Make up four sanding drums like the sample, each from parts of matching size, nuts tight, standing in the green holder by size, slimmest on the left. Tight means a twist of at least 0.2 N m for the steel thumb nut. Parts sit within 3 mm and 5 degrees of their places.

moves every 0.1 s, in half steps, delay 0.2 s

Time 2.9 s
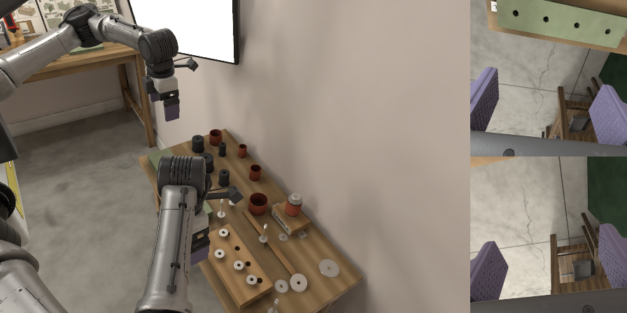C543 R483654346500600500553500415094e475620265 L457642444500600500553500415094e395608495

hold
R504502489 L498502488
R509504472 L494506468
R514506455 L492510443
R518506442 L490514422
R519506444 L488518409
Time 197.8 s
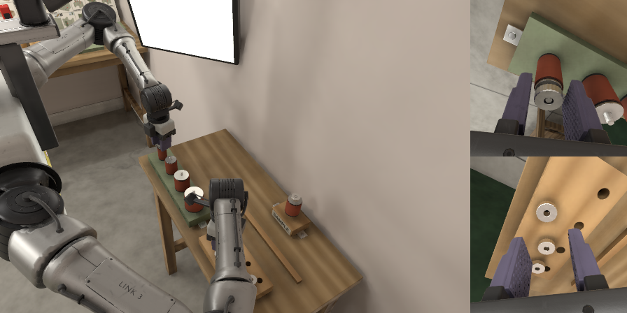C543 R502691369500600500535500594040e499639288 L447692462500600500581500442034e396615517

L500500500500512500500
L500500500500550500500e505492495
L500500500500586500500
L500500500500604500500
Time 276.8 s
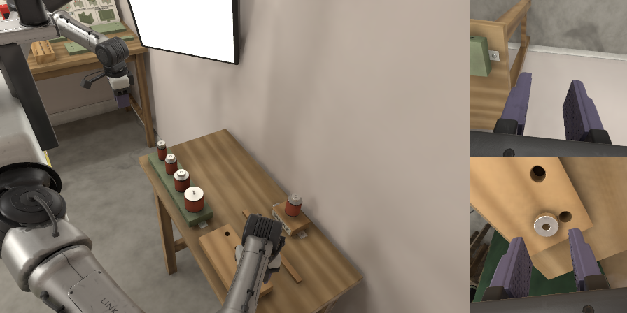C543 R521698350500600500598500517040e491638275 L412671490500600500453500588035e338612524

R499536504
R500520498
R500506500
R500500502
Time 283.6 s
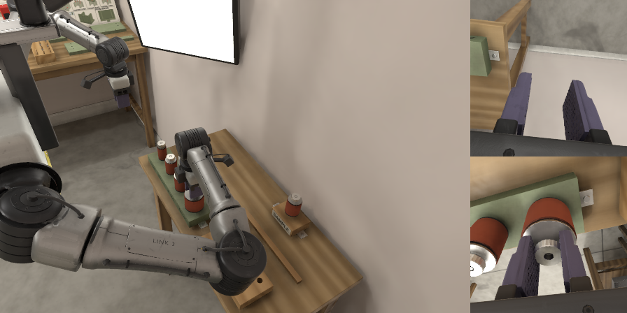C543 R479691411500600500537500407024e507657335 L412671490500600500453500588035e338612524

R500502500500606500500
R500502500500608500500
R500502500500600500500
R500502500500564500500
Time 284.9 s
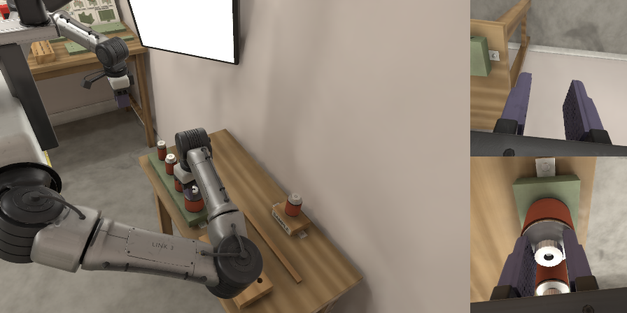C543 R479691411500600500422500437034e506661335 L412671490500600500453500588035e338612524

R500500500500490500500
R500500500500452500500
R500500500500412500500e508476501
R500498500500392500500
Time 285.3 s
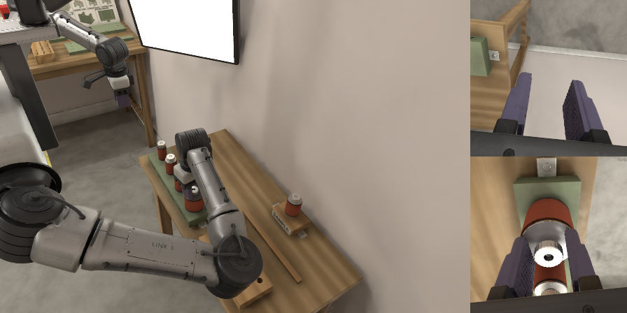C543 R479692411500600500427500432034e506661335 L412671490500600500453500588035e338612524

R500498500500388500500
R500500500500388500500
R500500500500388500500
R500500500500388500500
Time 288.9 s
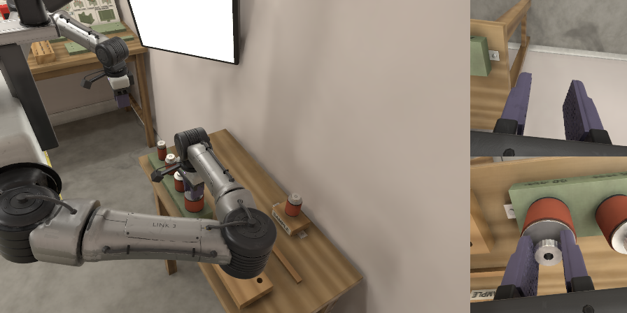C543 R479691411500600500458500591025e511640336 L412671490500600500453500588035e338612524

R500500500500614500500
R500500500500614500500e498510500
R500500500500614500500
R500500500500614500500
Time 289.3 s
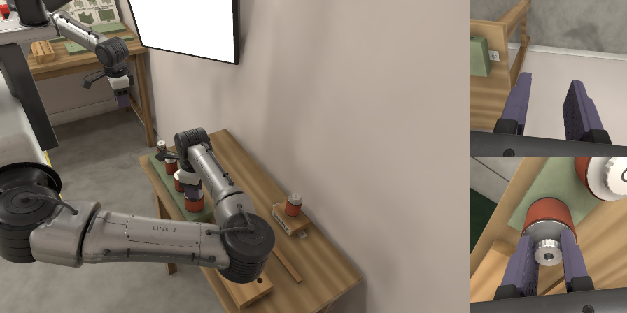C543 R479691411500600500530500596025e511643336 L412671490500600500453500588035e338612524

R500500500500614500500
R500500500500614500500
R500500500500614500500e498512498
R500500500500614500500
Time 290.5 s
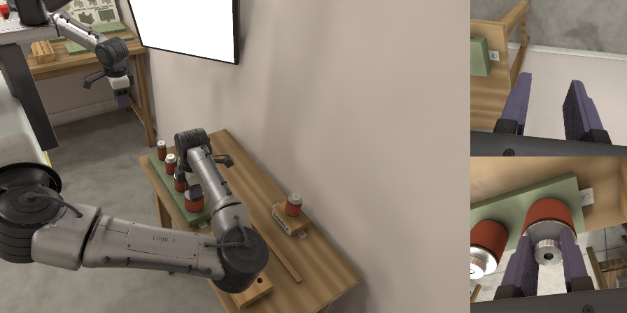C543 R479691411500600500533500406025e509653335 L412671490500600500453500588035e338612524

R500500500500614500510e494516501
R500500500500612500508
R500500500500606500500
R500500500500568500500
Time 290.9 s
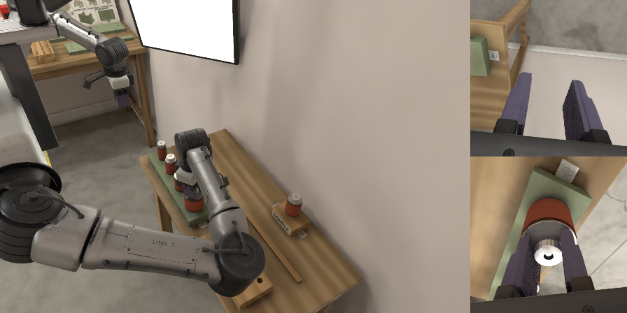C543 R479691411500600500452500412025e507657335 L412671490500600500453500588035e338612524

R500502498500526500500
hold
hold
hold
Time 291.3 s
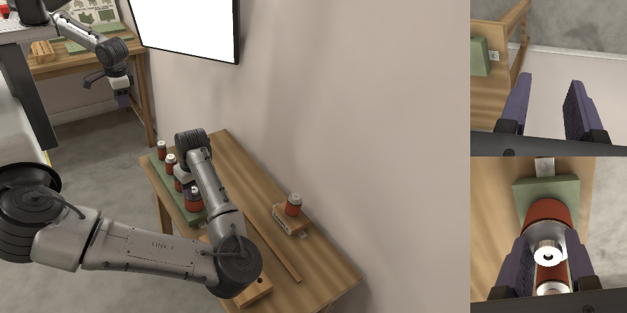C543 R479692411500600500421500438033e506660335 L412671490500600500453500588035e338612524

hold
R500500500500454500500
R500500500500408500500
R500500500500388500500e510474498
R500500500500388500500
R500498500500388500500
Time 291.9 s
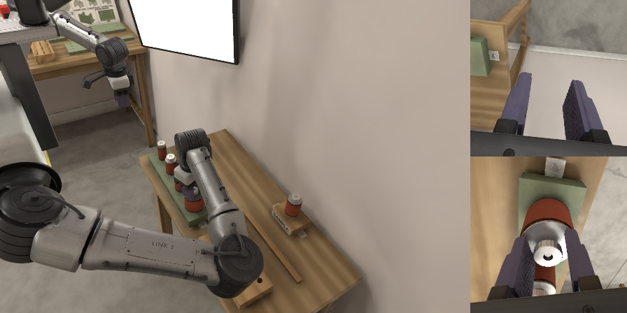C543 R479692411500600500445500416033e507659335 L412671490500600500453500588035e338612524

R500498500500386500500
R500500500498386500500
R500500500498388500500
R500500502500386500500e506478501
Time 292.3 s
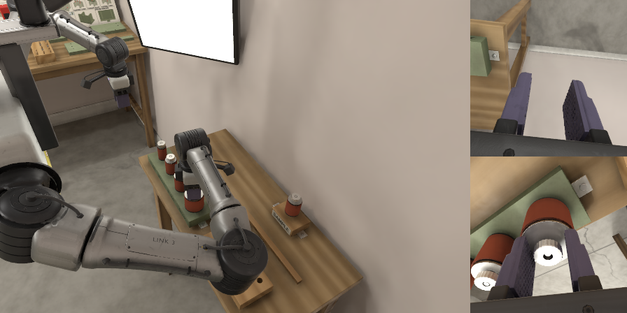C543 R479692411500600500525500403033e508654335 L412671490500600500453500588035e338612524

R500500500500386500500
R500500500500386500500
R500500500500388500500
R500500500500388500500
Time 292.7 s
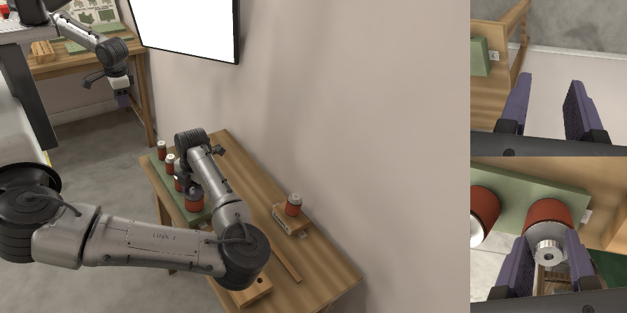C543 R479692411500600500588500453033e509650335 L412671490500600500453500588035e338612524

R500500500500386500500
R500500500500386500500e504478501
R500498500500388500500
R500500500498388500500
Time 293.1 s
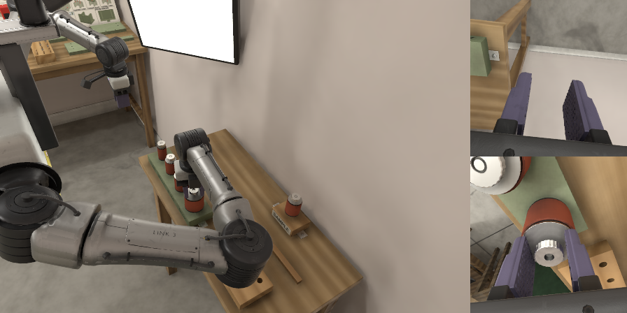C543 R479692411500600500594500533033e510647335 L412671490500600500453500588035e338612524

R500500500498386500500
R500500500500386500500
R500500500500386500500
R500500500500388500500
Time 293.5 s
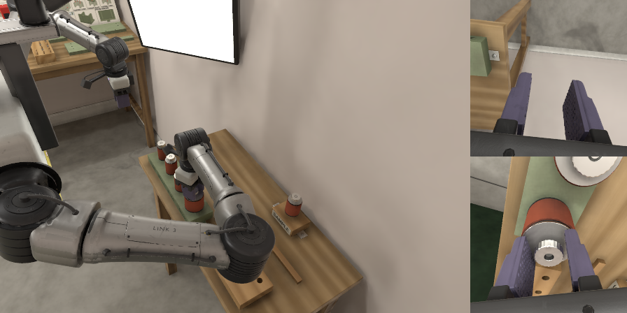C543 R479692411500600499530500595033e511643336 L412671490500600500453500588035e338612524

R500500500500386502500e502482502
R500500500500386502500
R502498500500388500500
R500500500500386500500
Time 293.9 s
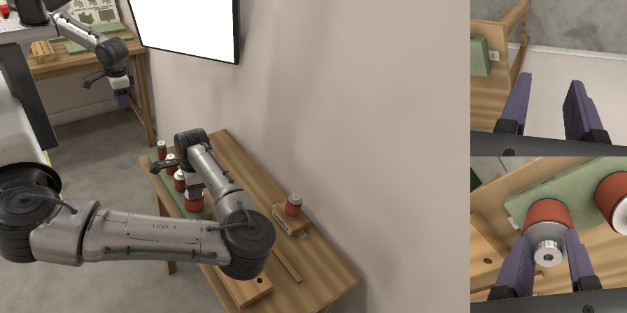C543 R479692411500600500450500586033e511639336 L411671490500600500453500588035e338612524

R500500500500386500500
R500500500500386500500
R500500500500394500482e502484502
R500500500500430500500
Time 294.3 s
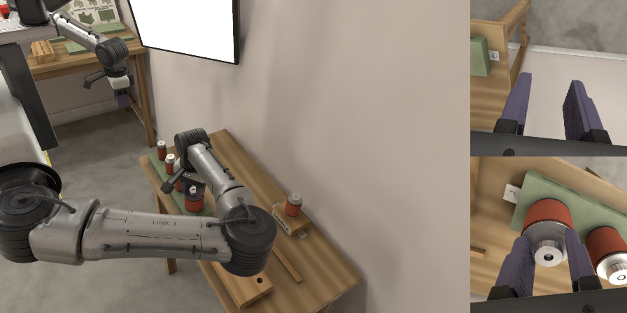C543 R479692411500600500405500531033e512638337 L412671490500600500453500588035e338612524

R500498500500468500500
R500498500500494500500
R500500500500512500500
R500502500500552500500
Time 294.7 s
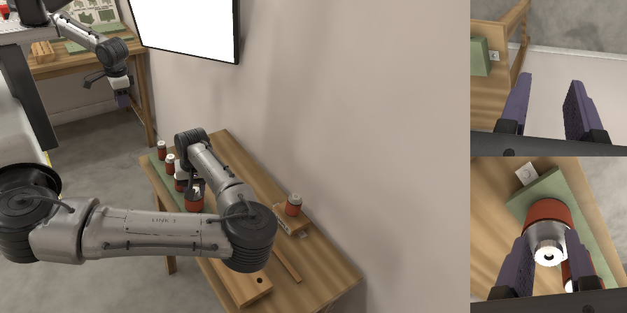C543 R479691411500600500402500479031e512636337 L412671490500600500453500588035e338612524

R500502500500592500500
R500502500500610500500
R500502500500614500500
R500502500500614500500e499510496
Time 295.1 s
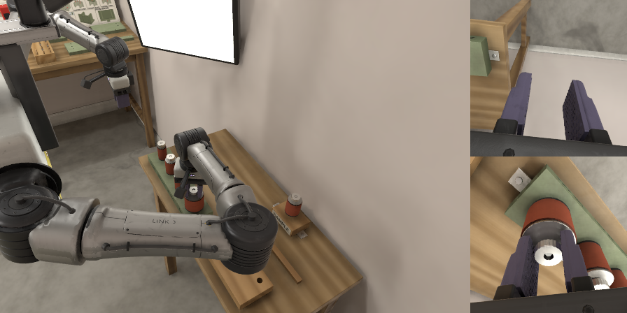C543 R479691411500600500401500513026e512637337 L412671490500600500453500588035e338612524

R500502500500612500500
R500502500500614500500
R500502500500614500500
R500502500500614498500
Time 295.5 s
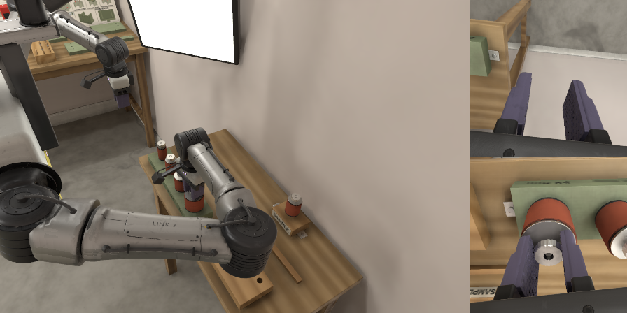C543 R479691411500600500442500582026e511639336 L412671490500600500453500588035e338612524

R500502500500614498500e500510498
R500502500500614500500
R500502500500612500500
R500502500500614500500
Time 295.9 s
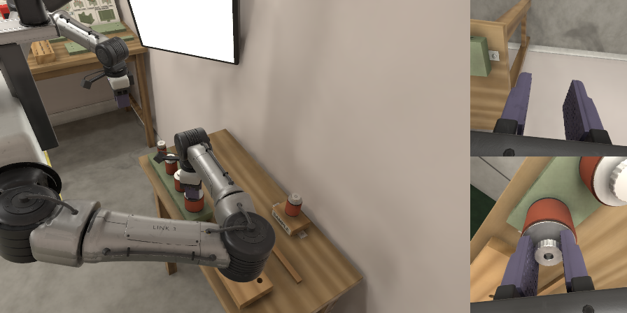C543 R479692411500600500522500598026e511643336 L412671490500600500453500588035e338612524

R500502500500614500500
R500502500500612500500
R500502500500614498500e498512498
R500502500500614500500
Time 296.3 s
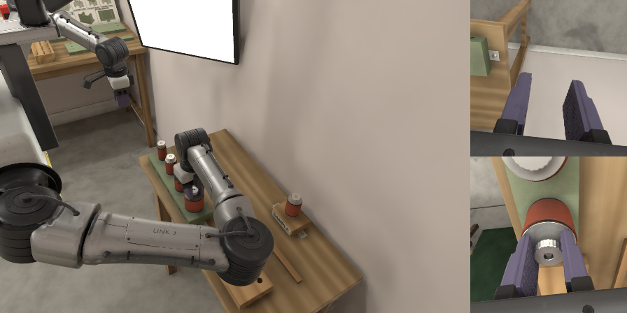C543 R479692411500600500587500550026e510646336 L412671490500600500453500588035e338612524

R500502500500612500500
R500502500500612500500
R500502500500614500500
R500502500500614500500e496514501
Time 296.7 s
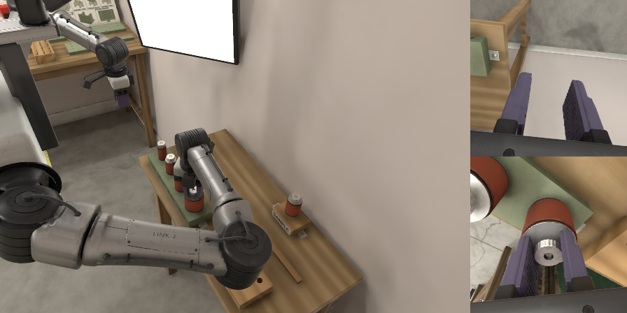C543 R479692411500600500592500460026e509650335 L412671490500600500453500588035e338612524

R500502500500614500500
R500502500500614500500
R500502500500612500500
R500502500500612500500
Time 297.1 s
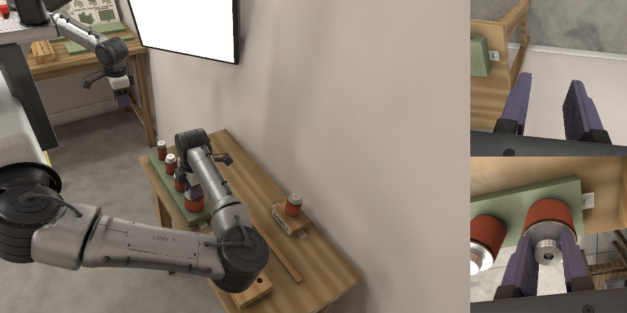C543 R479692411500600500542500409026e509653335 L412671490500600500453500588035e338612524

R500502500500614500510e494518501
R500502500500614500508
R500502500500606500500
R500502500500568500500
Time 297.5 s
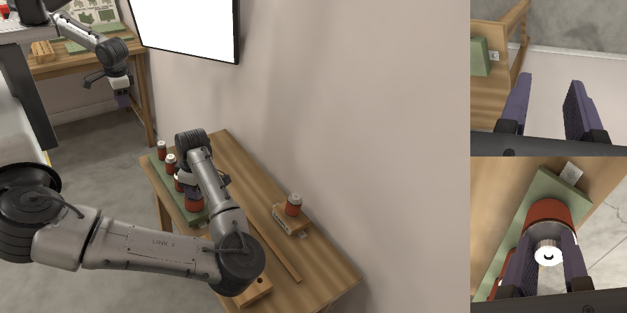C543 R479692411500600500461500408026e507657335 L411671490500600500453500588035e338612524

R500500500500526500500
hold
hold
hold
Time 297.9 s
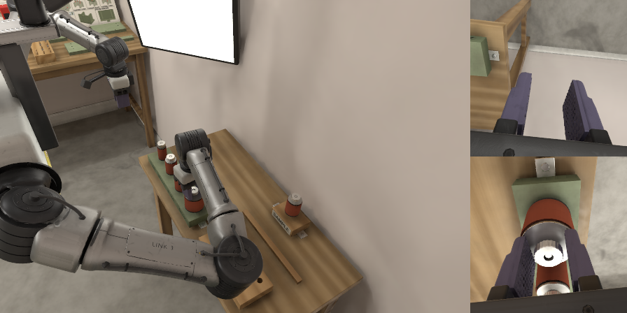C543 R479692411500600500421500438034e506661335 L411671490500600500453500588035e338612524

hold
R500500500500454500500
R500500500500408500500
R500500500500388500500
R500498500500386500500e510472498
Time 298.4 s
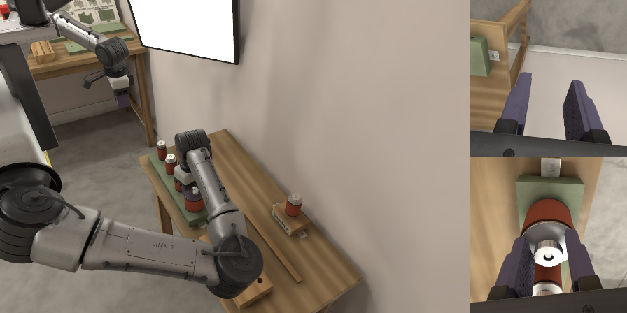C543 R479692411500600500437500422034e506660335 L411671490500600500453500588035e338612524

R500498500500386500500
R500500500500386500500
R500500500500388500500
R500500500500388500500
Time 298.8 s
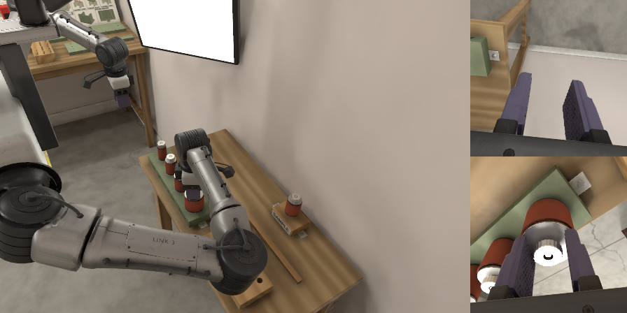C543 R479692411500600500514500401034e508655335 L412671490500600500453500588035e338612524

R500500500498386500500
R500500500498386500500e507476503
R500500500500386500500
R500500500500388500500
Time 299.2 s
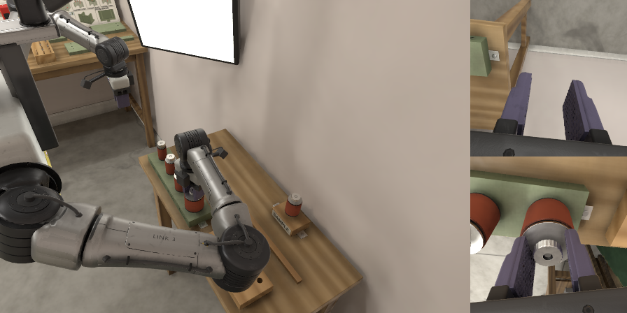C543 R479692411500600499583500444034e509652335 L412671490500600500453500588035e338612524

R500500500500388500500
R500500500500386500500
R500500500500386500500
R500500500500388500500
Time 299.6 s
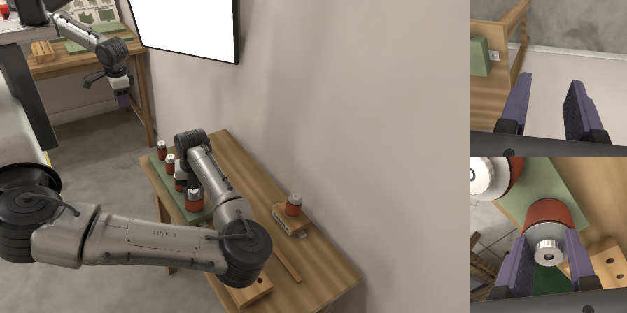C543 R479692411500600500597500523034e510648336 L412671490500600500453500588035e338612524

R500500500500388500500e504478501
R500498500500386500500
R500500500500388500500
R500500500500388500500
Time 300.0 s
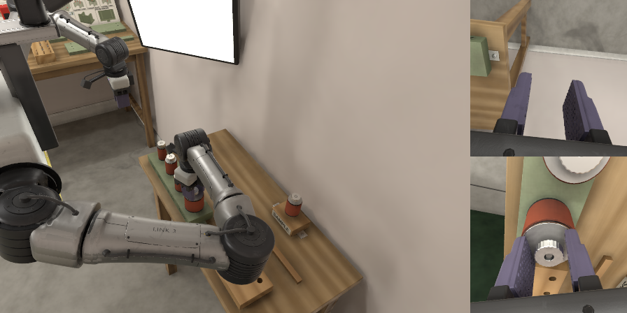C543 R479692411500600500539500592034e511643336 L412671490500600500453500588035e338612524

R500500500500386500500
R500500500500386500500
R500500500500386500500
R500500500500388500500e502482502
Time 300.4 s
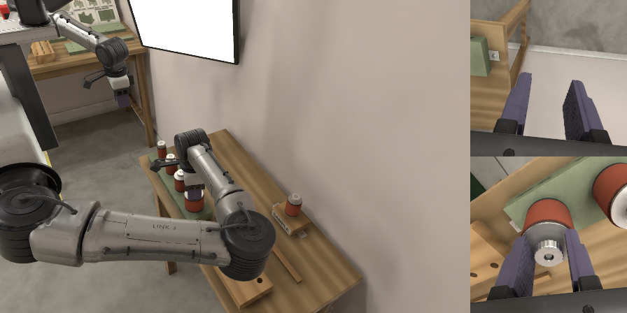C543 R479692411500600500459500591034e511641336 L412671490500600500453500588035e338612524

R500500500500388500500
R500500500500386500500
R500500500500386500500
R500500500500394500482
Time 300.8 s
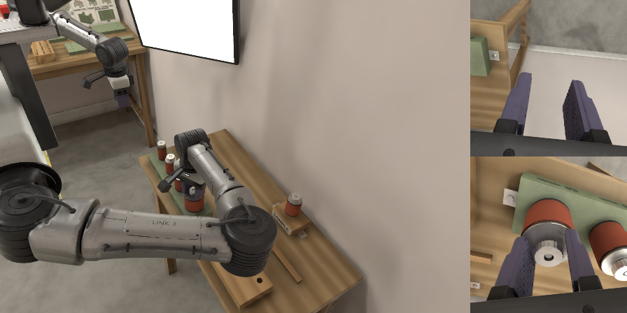C543 R479692411500600500409500541034e512638336 L412671490500600500453500588035e338612524

R500500500500430500500
R500498500500468500500
R500498500500494500500
R500498500500512500500
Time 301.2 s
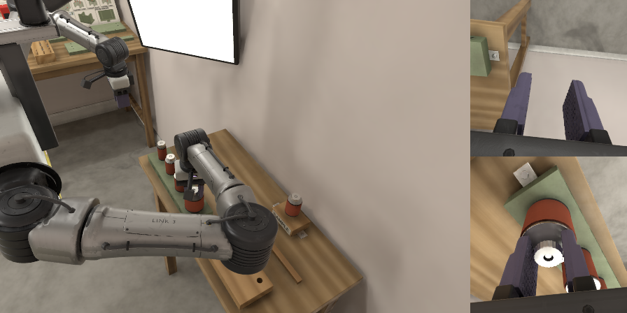C543 R479692411500600500402500480026e512636337 L412671490500600500453500588035e338612524

R500498500500552500500
R500498500500590500500e500502500
R500500500500610500500
R500500500500612500500
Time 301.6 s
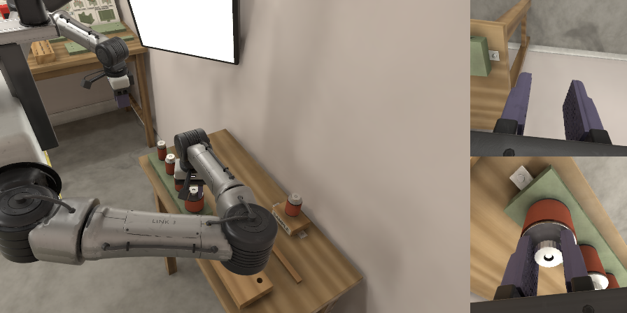C543 R479692411500600500400500503026e512637337 L412671490500600500453500588035e338612524

R500498500500614500500
R500498500500614500500
R500498500500614500500
R500498500500612500500e498510500
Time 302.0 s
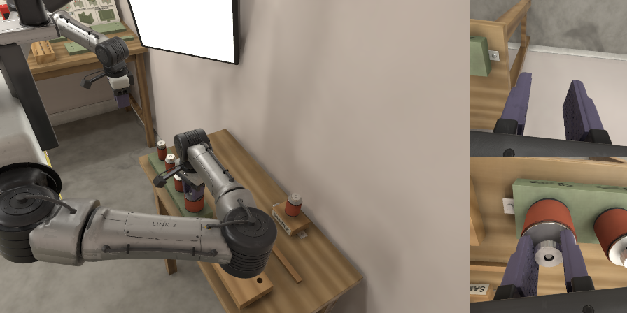C543 R479692411500600500443500582026e511640336 L411671490500600500453500588035e338612524

R500498500500614500500
R500500500500612500500
R500500500500614500500
R500500500500614500500e498510500
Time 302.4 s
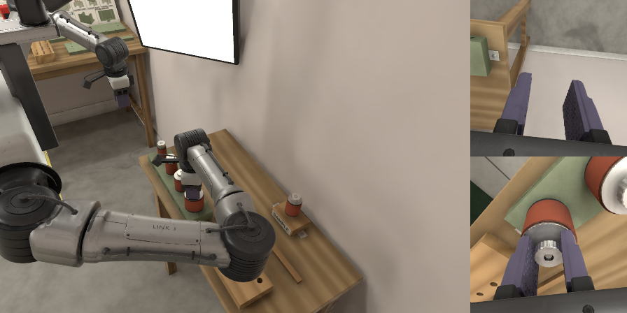C543 R479692411500600500512500599026e511642336 L412671490500600500453500588035e338612524

R500500500500614500500
R500500500500614500500
R500500500500612500500
R500500498500614500500
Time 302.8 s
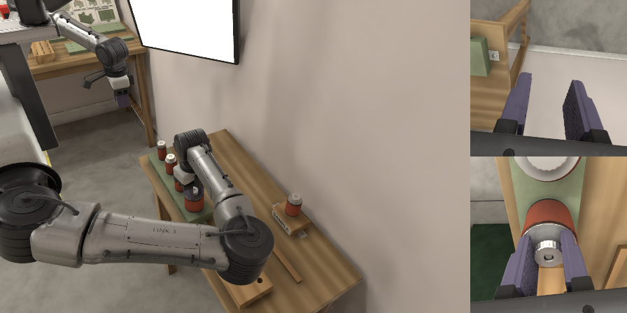C543 R479692411500600500587500550026e510646336 L412671490500600500453500588035e338612524

R500498498500614500500e498512498
R500498500500612500500
R500498500500612500500
R500498500500614500500
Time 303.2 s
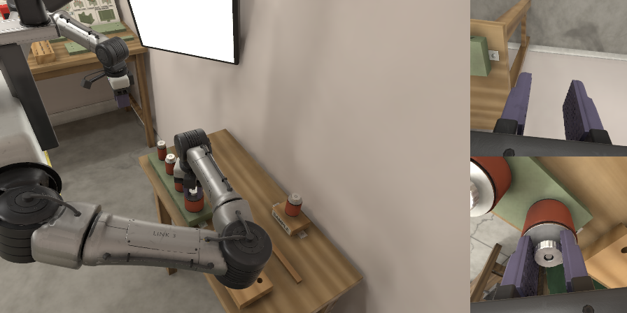C543 R479692411500600500595500470026e510649335 L412671490500600500453500588035e338612524

R500498500500614500500
R500498500500614500500e496514499
R500500498500612500500
R500500500500612500500
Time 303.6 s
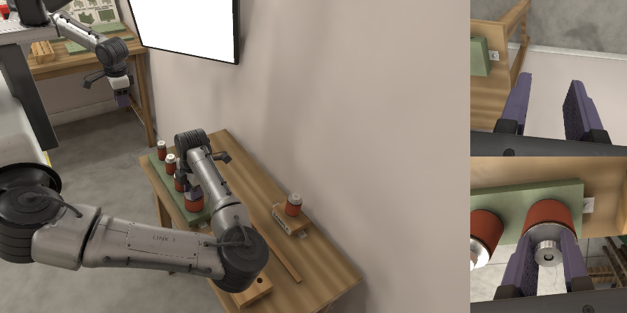C543 R479692411500600500551500414026e509653335 L412671490500600500453500588035e338612524

R500500500500614500500
R500500500500614500510e494520501
R500500500500614500508
R500500500500604500500
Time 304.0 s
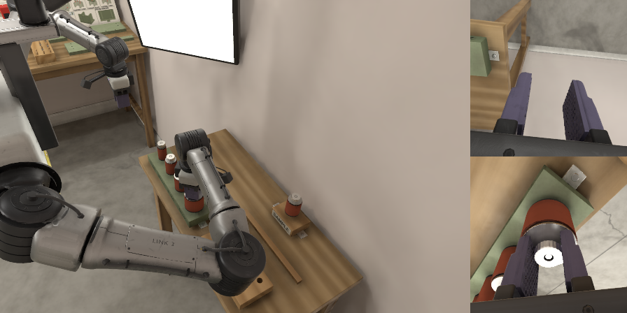C543 R479692411500600500471500404026e507657335 L411671490500600500453500588035e338612524

R500500500500568500500
hold
hold
hold
